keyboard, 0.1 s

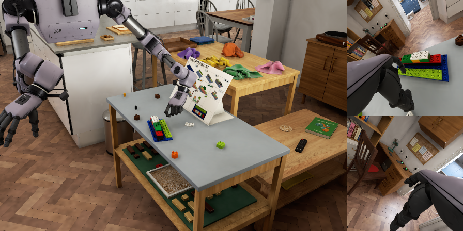R -473 528 854, -21 96 -20, -42 -27 -87, 96, tips 15 -12 123, 26 105 124, 5 106 125, -16 106 122, -40 102 103. L 10 799 1533, -1 100 0, 58 0 82, 29, tips 16 -17 108, 24 -76 110, 5 -44 74, -11 -40 66, -27 -38 60. Base. Camera 869, 0 46 89, 100 -1 0

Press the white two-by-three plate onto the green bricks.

L> d19 f3 w3 q6
